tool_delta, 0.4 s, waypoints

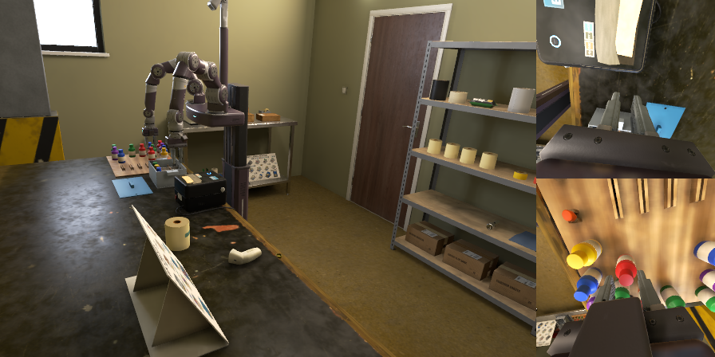R -754 637 2341, 0 100 0, -87 0 -49, 42. L -433 541 1731, 0 100 0, -88 0 -48, 22. Base. Camera 1622, 2 33 94, 100 -5 0

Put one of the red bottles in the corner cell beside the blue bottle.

R501501513500500500500 L500500500500500500500
